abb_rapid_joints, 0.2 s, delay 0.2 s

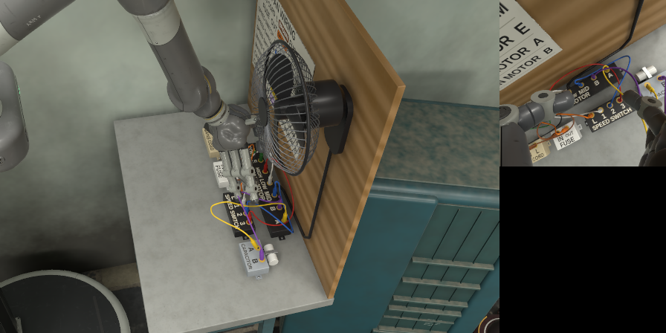R joints 21 45 16 119 40 -28 91, 672 -99 215, 58 -16 -80, -58 -77 -27, 64, tips 0 -23 158, 30 125 157, 0 65 172, -30 109 169. Torso joints 958. Base. Camera 222 -960 1211, 30 62 -73, 93 -37 7
MoveAbsJ [21.2,44.8,16.3,118.7,39.9,-27.6,90.8], vmax, fine, tool0;
g_MoveTo 64.5;
Set_thumb [0.0,-22.6,158.2];
Set_index [30.3,124.6,157.0];
Set_middle [0.0,65.2,172.0];
Set_ring [-30.3,109.4,168.7];
Set_torso [957.9];
Set_base [0.0,0.0,0.0];

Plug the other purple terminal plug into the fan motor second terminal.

MoveAbsJ [20.2,46.5,13.5,116.7,41.9,-25.9,88.4], vmax, fine, tool0;
g_MoveTo 70.7;
Set_thumb [0.0,-22.6,157.4];
Set_middle [0.0,71.8,173.7];
Set_ring [-30.3,110.4,167.9];
